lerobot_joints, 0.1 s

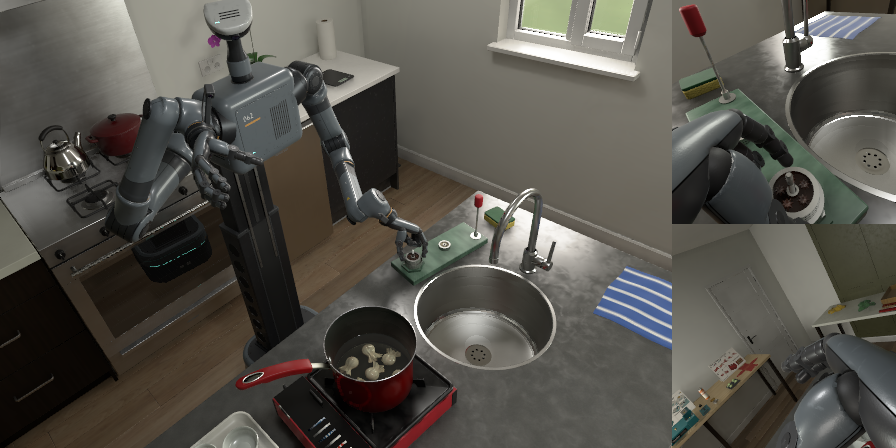R joints 14 68 40 127 -136 91 -74, 512 -382 1584, 89 25 -37, 29 -96 5, 96, tips 17 -13 122, 29 106 123, 6 107 125, -18 107 121. L joints 0 21 -39 94 -24 -65 116, 529 162 974, 33 -29 -90, -56 -83 6, 35, tips 17 -11 124, 27 -80 126, 6 -45 66, -13 -42 59. Torso joints 921. Base. Camera 1239 -838 2100, -57 54 -62, 75 66 -11
{"right_j1.pos": 13.8, "right_j2.pos": 67.7, "right_j3.pos": 40.2, "right_j4.pos": 127.1, "right_j5.pos": -135.7, "right_j6.pos": 90.7, "right_j7.pos": -74.2, "right_grip.pos": 100, "right_thumb_x.pos": 16.8, "right_thumb_y.pos": -12.7, "right_thumb_z.pos": 121.9, "right_index_x.pos": 29.1, "right_index_y.pos": 106.0, "right_index_z.pos": 123.5, "right_middle_x.pos": 5.6, "right_middle_y.pos": 107.0, "right_middle_z.pos": 124.6, "right_ring_x.pos": -18.0, "right_ring_y.pos": 106.8, "right_ring_z.pos": 121.1, "left_j1.pos": 0.1, "left_j2.pos": 20.5, "left_j3.pos": -39.1, "left_j4.pos": 94.3, "left_j5.pos": -24.1, "left_j6.pos": -65.4, "left_j7.pos": 115.8, "left_grip.pos": 36, "left_thumb_x.pos": 16.9, "left_thumb_y.pos": -11.0, "left_thumb_z.pos": 124.0, "left_index_x.pos": 26.5, "left_index_y.pos": -80.0, "left_index_z.pos": 125.5, "left_middle_x.pos": 5.6, "left_middle_y.pos": -44.6, "left_middle_z.pos": 66.3, "left_ring_x.pos": -13.4, "left_ring_y.pos": -41.6, "left_ring_z.pos": 59.0, "t1.pos": 921.1, "forward.pos": 0.0, "left.pos": 0.0, "turn_left.pos": 0.0}

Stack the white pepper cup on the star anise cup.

{"right_j1.pos": 13.8, "right_j2.pos": 67.7, "right_j3.pos": 40.2, "right_j4.pos": 127.1, "right_j5.pos": -135.7, "right_j6.pos": 90.7, "right_j7.pos": -74.2, "right_grip.pos": 100, "right_thumb_x.pos": 16.8, "right_thumb_y.pos": -12.7, "right_thumb_z.pos": 121.9, "right_index_x.pos": 29.1, "right_index_y.pos": 105.9, "right_index_z.pos": 123.5, "right_middle_x.pos": 5.6, "right_middle_y.pos": 107.0, "right_middle_z.pos": 124.6, "right_ring_x.pos": -18.0, "right_ring_y.pos": 106.8, "right_ring_z.pos": 121.1, "left_j1.pos": 0.1, "left_j2.pos": 20.5, "left_j3.pos": -39.1, "left_j4.pos": 94.3, "left_j5.pos": -24.1, "left_j6.pos": -65.5, "left_j7.pos": 115.8, "left_grip.pos": 40, "left_thumb_x.pos": 16.9, "left_thumb_y.pos": -9.0, "left_thumb_z.pos": 124.0, "left_index_x.pos": 26.3, "left_index_y.pos": -83.2, "left_index_z.pos": 125.5, "left_middle_x.pos": 5.6, "left_middle_y.pos": -44.6, "left_middle_z.pos": 72.3, "left_ring_x.pos": -13.4, "left_ring_y.pos": -40.6, "left_ring_z.pos": 65.0, "t1.pos": 921.1, "forward.pos": -0.1, "left.pos": 0.0, "turn_left.pos": 0.0}
